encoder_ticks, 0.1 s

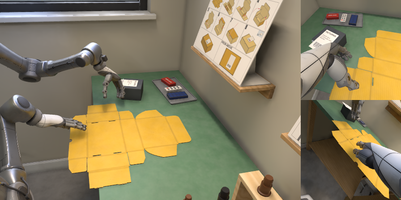R joints 22 12 -85 123 -17 -101 72, 344 85 815, 5 1 -100, 96 29 5, 40, tips 30 104 101, 29 155 104, 5 166 111, -19 156 105. L joints 21 40 -19 113 42 -85 77, 616 266 885, -9 -55 -83, -83 -42 36, 84, tips 11 -1 134, 25 -101 135, 6 -101 135, -11 -102 131. Torso joints 752. Base. Camera 446 -803 1495, 28 82 -51, 95 -30 3
2303,2182,1080,3443,1855,897,2867,40,30,104,101,29,155,104,5,166,111,-19,156,105,2286,2499,1827,3334,2521,1075,2929,84,11,-1,134,25,-101,135,6,-101,135,-11,-102,131,752,0,0,2048

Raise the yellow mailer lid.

2284,2178,1054,3402,1834,934,2891,40,30,104,101,29,155,104,5,166,110,-19,156,106,2299,2470,1855,3304,2527,1067,2998,83,10,-1,133,25,-101,136,6,-101,135,-11,-101,131,752,0,0,2048
